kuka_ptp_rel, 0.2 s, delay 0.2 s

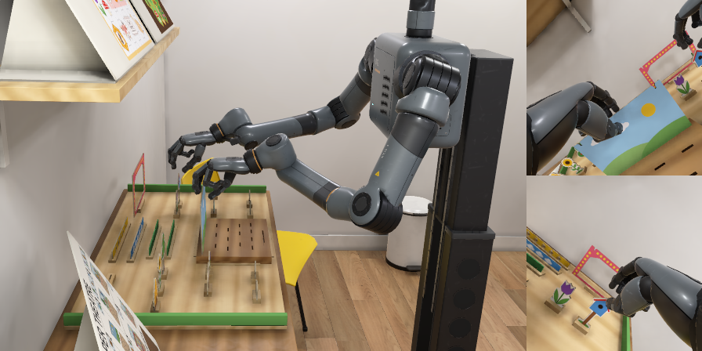R joints 11 46 -28 96 10 -30 41, 654 -291 139, 40 5 -91, 91 12 41, 18, tips 17 36 123, 26 71 125, 6 71 124, -12 33 67. L joints 19 19 -57 100 -34 -65 72, 560 -20 156, 46 -1 -89, -89 5 -46, 21, tips 17 -35 123, 26 -73 125, 6 -73 125, -12 -33 68. Torso joints 811. Base. Camera 486 1488 704, -4 -95 -31, -100 4 3

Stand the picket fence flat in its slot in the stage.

R: PTP_REL {A1 0.02, A2 0.02, A3 -0.01, A4 -0.04, A5 0.06, A6 0.03, A7 -0.02}
R: GRIP(18.2)
L: PTP_REL {A1 -3.56, A2 5.62, A3 3.64, A4 6.49, A5 2.99, A6 1.62, A7 -2.65}
L: GRIP(21.0)
